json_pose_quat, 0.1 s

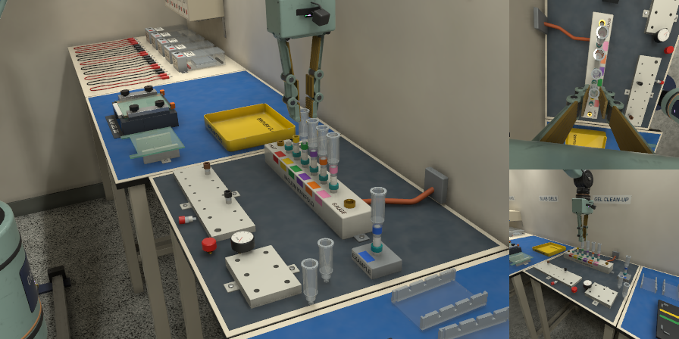R 778 -166 190, 0 1 -100, -100 0 0, 25. Base. Camera 307 -1204 600, 29 85 -44, 93 -35 -7
{"arm": {"position": [0.778, -0.166, 0.190], "rotation": [0.001, -0.706, 0.708, 0.003], "gripper": 0.025}, "base": [0.000, 0.000, 0.000]}

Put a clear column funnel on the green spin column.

{"arm": {"position": [0.778, -0.166, 0.185], "gripper": 0.021}}
